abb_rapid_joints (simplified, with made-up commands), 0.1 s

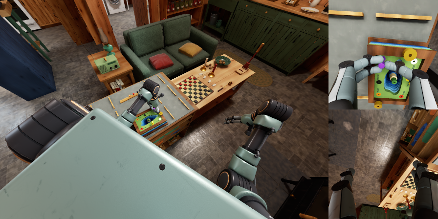R joints 22 -8 98 -8 -111 -91, 544 -196 176, 16 0 -99, 0 100 0, 126, tips 0 -75 146, 12 74 147, -12 74 147. L joints 3 17 103 18 -106 70, 429 320 76, 0 0 -100, -41 -91 0, 1, tips 0 10 129, 12 -8 130, -12 -9 130. Torso joints 780. Base. Head 32 58. Camera 112 38 757, 45 28 -85, 53 -85 0
T_ROB_R: MoveAbsJ [22.1,-7.7,98.1,-8.0,-111.1,-91.1], v10, fine, tool0;
T_ROB_R: g_MoveTo 126.1;
T_ROB_R: Set_thumb [0.0,-74.9,145.6];
T_ROB_R: Set_index [11.5,73.7,146.7];
T_ROB_R: Set_middle [-11.5,73.7,146.7];
T_ROB_L: MoveAbsJ [3.0,17.2,103.1,18.0,-105.5,69.9], v10, fine, tool0;
T_ROB_L: g_MoveTo 1.4;
T_ROB_L: Set_thumb [0.0,10.3,129.4];
T_ROB_L: Set_index [11.5,-7.7,130.4];
T_ROB_L: Set_middle [-11.5,-8.7,130.3];
Set_torso [779.8];
Set_base [0.0,0.0,0.0];
Set_head [32.1,58.1];

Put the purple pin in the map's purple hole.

T_ROB_R: Set_index [11.5,73.6,146.8];
T_ROB_R: Set_middle [-11.5,73.6,146.8];
T_ROB_L: MoveAbsJ [2.9,17.3,102.9,18.0,-105.2,69.9], v20, fine, tool0;
T_ROB_L: g_MoveTo 0.5;
T_ROB_L: Set_thumb [0.0,7.2,127.4];
T_ROB_L: Set_index [11.5,-6.3,129.7];
T_ROB_L: Set_middle [-11.5,-5.9,128.6];
Set_base [0.0,-0.1,0.0];
